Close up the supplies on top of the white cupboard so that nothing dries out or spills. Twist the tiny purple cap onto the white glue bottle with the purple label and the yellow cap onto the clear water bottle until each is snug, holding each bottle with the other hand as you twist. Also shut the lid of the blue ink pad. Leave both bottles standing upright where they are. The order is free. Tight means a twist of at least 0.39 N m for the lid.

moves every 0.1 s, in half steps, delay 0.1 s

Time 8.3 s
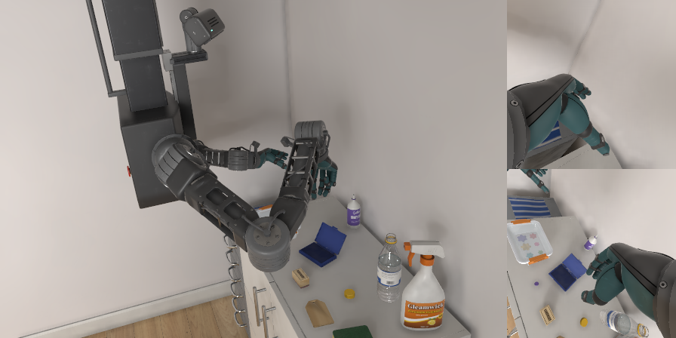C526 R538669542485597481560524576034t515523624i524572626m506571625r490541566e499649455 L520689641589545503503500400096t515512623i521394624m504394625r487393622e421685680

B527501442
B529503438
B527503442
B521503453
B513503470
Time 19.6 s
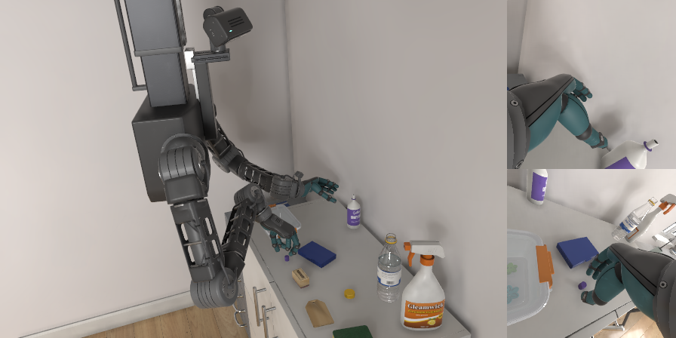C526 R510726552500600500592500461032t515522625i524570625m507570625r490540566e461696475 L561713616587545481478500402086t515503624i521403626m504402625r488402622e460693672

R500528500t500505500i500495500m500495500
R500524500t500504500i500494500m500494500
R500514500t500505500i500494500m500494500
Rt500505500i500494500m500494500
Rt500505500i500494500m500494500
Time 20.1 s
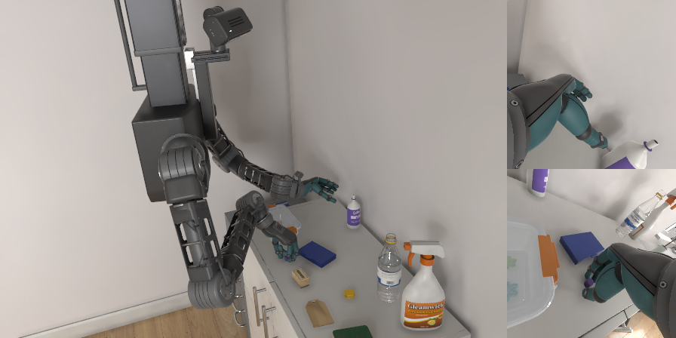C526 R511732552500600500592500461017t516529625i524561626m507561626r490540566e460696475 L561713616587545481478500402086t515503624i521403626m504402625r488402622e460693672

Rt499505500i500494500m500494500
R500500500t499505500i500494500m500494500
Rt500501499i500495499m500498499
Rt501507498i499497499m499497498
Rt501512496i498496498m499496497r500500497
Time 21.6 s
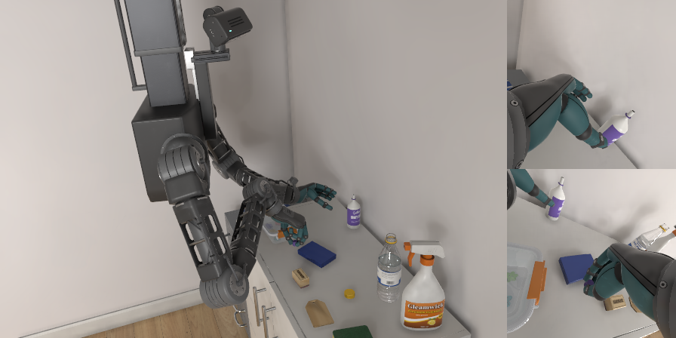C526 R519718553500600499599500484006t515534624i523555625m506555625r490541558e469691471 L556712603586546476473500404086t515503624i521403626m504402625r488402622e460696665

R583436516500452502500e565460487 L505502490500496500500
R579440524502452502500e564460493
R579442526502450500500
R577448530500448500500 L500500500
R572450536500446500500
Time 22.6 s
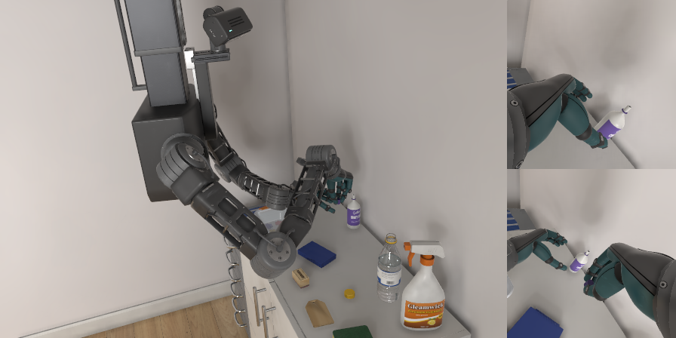C526 R558690570500600499565501576006t515534624i523555625m506555625r490542556e501673476 L557713599587545481478500402086t515503624i521403626m504402625r488402622e462698659

R529488558502440500500
R523496557500440500500
R515504555500440500500
R507508550500440500500
R504512544500440500500
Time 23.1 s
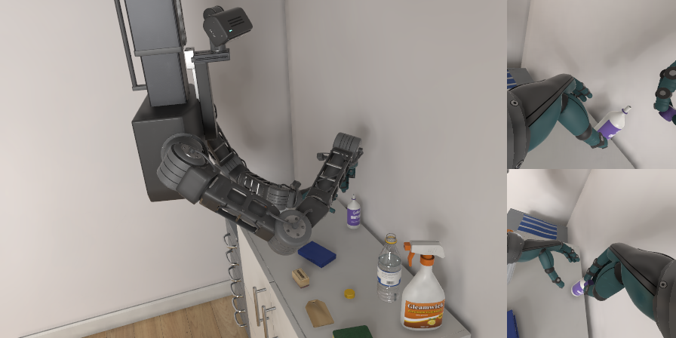C526 R564688585500600500516500599006t515534624i523555625m506555625r490542556e512666490 L557713599587545481478500402086t515503624i521403626m504402625r488402622e462698659

R500514534500442500500t500513496i499493498r500501500
R499516524500448500500
R497520514500464500500
R500520506500478500500
R500514500
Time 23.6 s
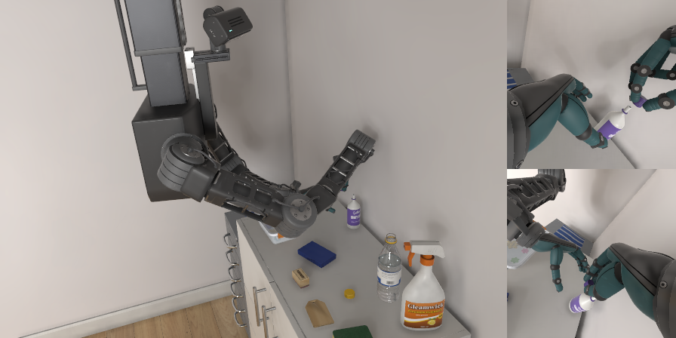C526 R564692592500600500473500596005t514534624i524555626m506555625r490543556e517662503 L557713599587545481478500402086t515503624i521403626m504402625r488402622e462698659

hold
hold
hold
L533506488
L563512477
L575510474
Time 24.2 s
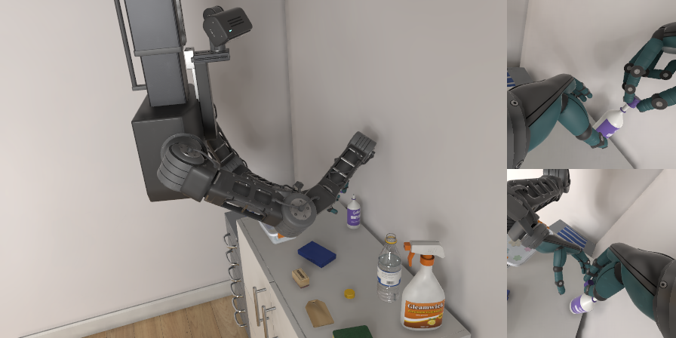C526 R564694592500600500471500596005t514534624i524555626m506555625r490543556e517663504 L561714598587545481478500402086t515503624i521403626m504402625r488402622e463698658

L565510481e542494468
L549510490e533492478
L536506492e523494483
Rt502512496i498493497 L518504495
hold
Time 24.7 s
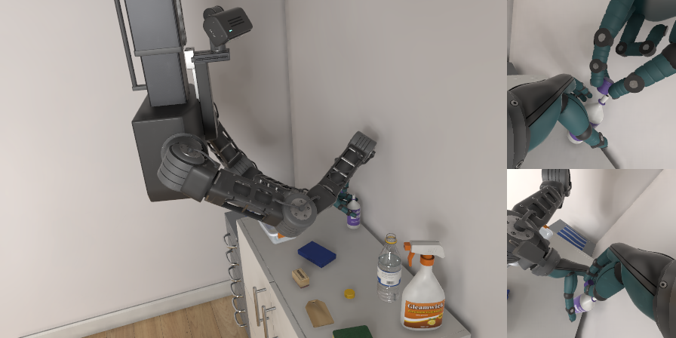C526 R564693592500600500471500596005t514534624i524555626m506555625r490543556e517663504 L576716594587545481478500402086t515503624i521403626m504402625r488402622e473697649

hold
hold
Lt500495500i500504500m500505500r500505500
hold
Lt500495500i500503500m500505500r500505500
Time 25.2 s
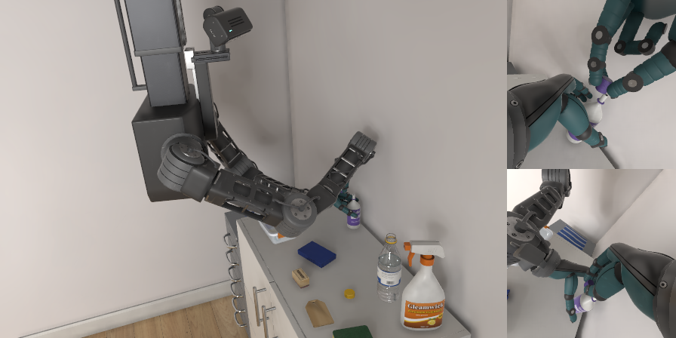C526 R564694592500600500471500596005t514534624i524554625m506555625r490543556e517663504 L576717594587546480478500402081t515501624i521405626m504405625r488405622e473697649

Lt500495500i500503500m500505500r500505500
Lt500495500i500503500m500505500r500505500
Lt500495500i500503500m500505500r500505500
Lt500496500i500503500m500505500r500505500
Lt500496500i500503500m500505500r500505500
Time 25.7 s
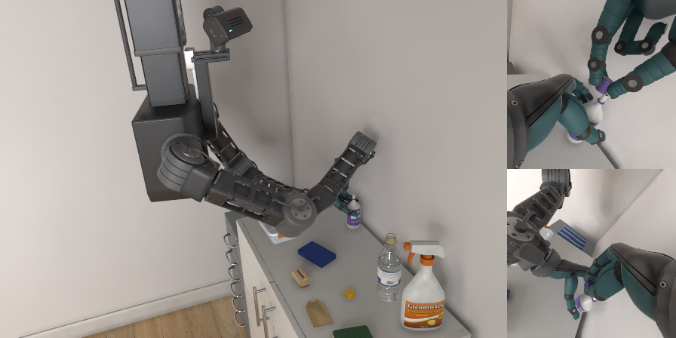C526 R564694592500600500471500596005t514534624i524554625m506555625r490543556e517663504 L576717594587546480478500402067t515493624i521410626m504413625r488413622e473697649

Lt500496500i500503500m500505500r500505500
Rt503513497 Lt500496500i500503500m500505500r500505500
Lt500496500i500504500m500505500r500505500
Lt500496500m500505500r500505500
Lt500496500i500504500m500505500r500505500
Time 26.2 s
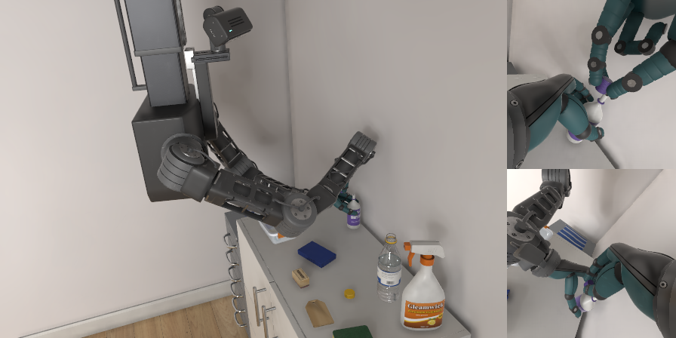C526 R564694592500600500471500596006t515534625i524554625m506555625r490543556e517663504 L576717594587546481478500402055t515487624i521415626m504421625r488421622e473697649

Lt500496500i500504500m500505500r500505500
Lt500496500i500504500m500505500r500505500
Lt500496500i500504500m500505500r500505500
Lt500496500i500505500m500502500r500505500
Lt500501500i500505500m500499500r500501500
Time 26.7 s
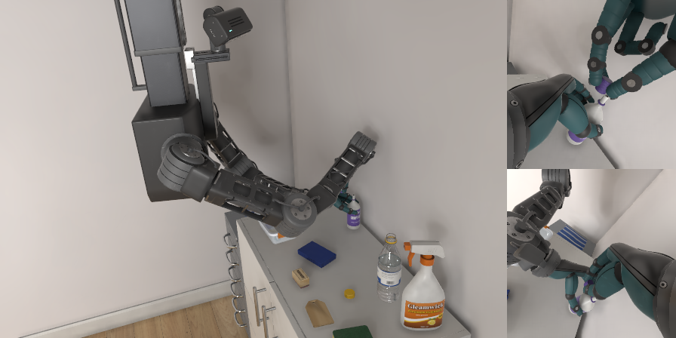C526 R564694592500600500471500596006t516534625i524555625m506555625r490543556e517663504 L576717594587546481478500402045t515483625i521420626m504427626r488427622e473697649

Li500506500m500499500
Li500506500r500499500
Li500506500
Li500506500
Lt500496499i500503499m500501499r500501500
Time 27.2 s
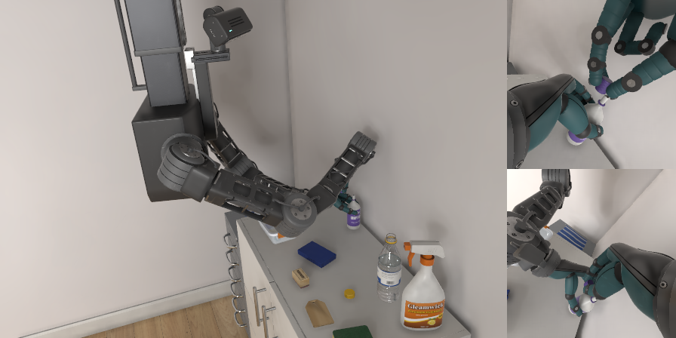C526 R564694592500600500471500596006t516534625i524555625m506555625r490543556e517663504 L576717594587546481478500402042t515484625i521429626m504426626r488428622e473697649

Lt500491499i500504499m500503499
Lt500486498i500506498m500504499r500502499
Rt501513496 Lt501486498i500508498r500502499
Li500509498m500504499
Lt501487498
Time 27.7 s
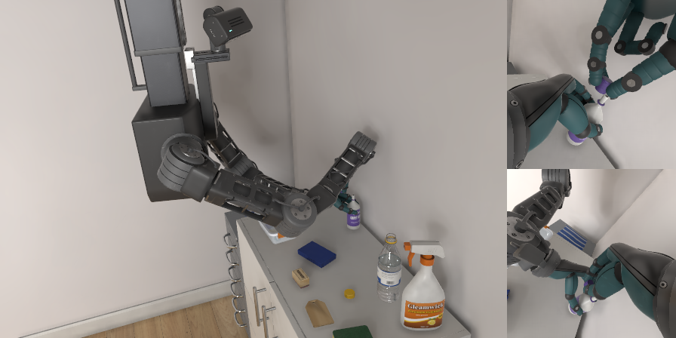C526 R564694592500600500471500596006t515534625i524554625m506555625r490543556e517663504 L576717594587546480478500402038t515482624i521430625m504428625r488429621e473697649

hold
hold
L500496500
L498492500
L488490497
L478494495
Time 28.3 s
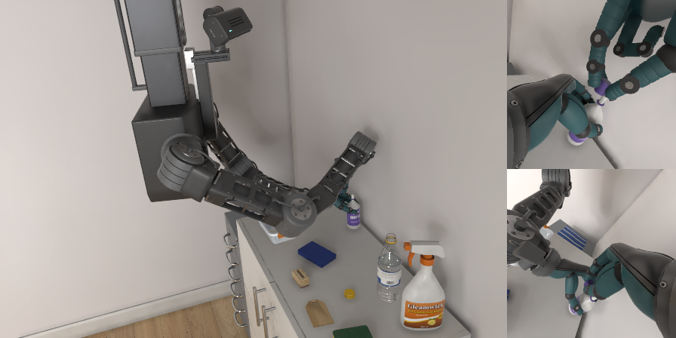C526 R564694592500600500471500596006t515534625i524554625m506555625r490543556e517663504 L575716594587546481478500402038t515482624i521430625m504428625r488429621e473697649

L470498492
L466500490
R500506500 L468500490
R500510500 L474502493
R500514500 L484506497
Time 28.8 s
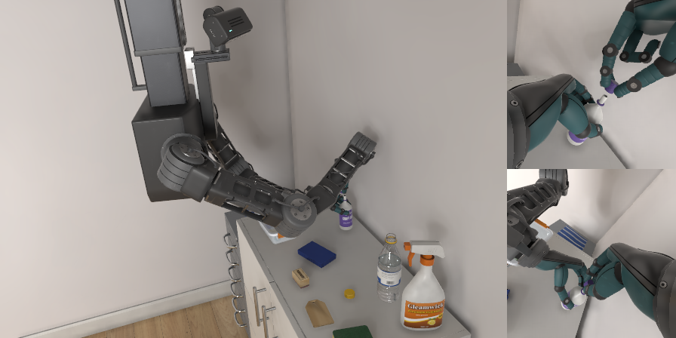C526 R564694592500600500471500596006t515534625i524554625m506555625r490543556e517663504 L567715592587546481478500402038t515482624i521430625m504428625r488429621e469698649

R500514500 L494508498
R502510500
hold
hold
hold
R500506502
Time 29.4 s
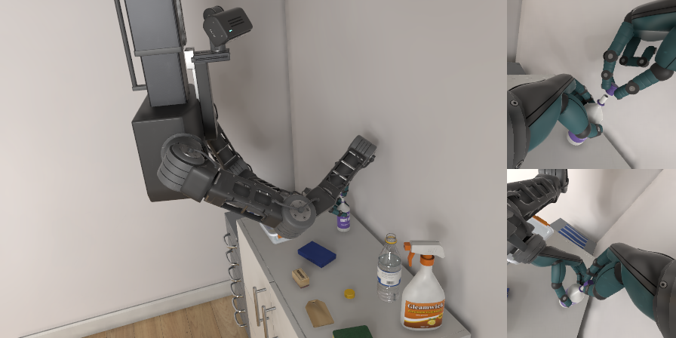C526 R564697592500600500471500596006t515534625i524554625m506555625r490543556e517664504 L566717591587546481478500402038t515482624i521430625m504428625r488429621e468699649

R502514502
hold
R502504500
Rt500513495
hold
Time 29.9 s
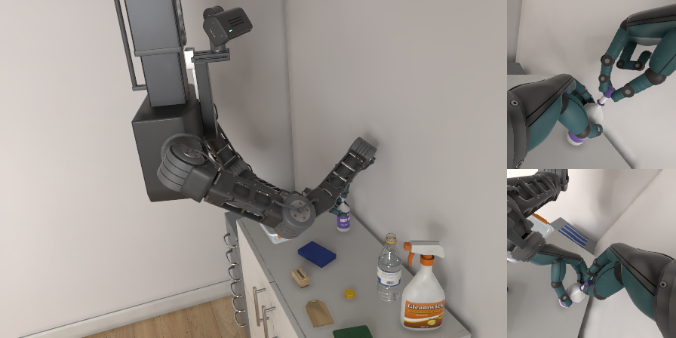C526 R565699593500600500471500596006t515534625i524554625m506555625r490543556e516664505 L566717591587546481478500402038t515482624i521430625m504428625r488429621e468699649

hold
R500506498
R500512498
hold
R500506500
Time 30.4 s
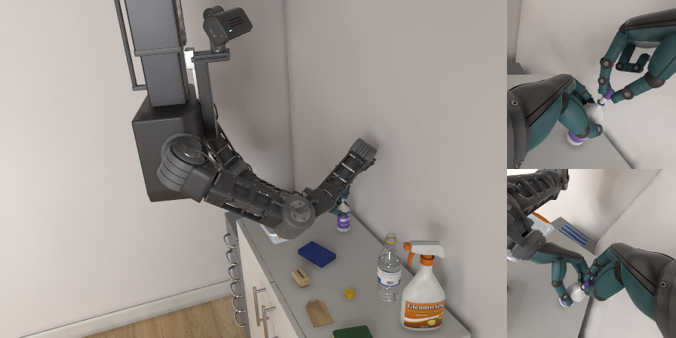C526 R565700592500600500471500596005t514534624i524554625m506555625r490543556e516665505 L566717591587546481478500402038t515482624i521431625m504428625r488429621e468699649

hold
hold
R500508500t502513496i499494498
R500516500500504500500
R500514500500524500500
R500508500500550500500
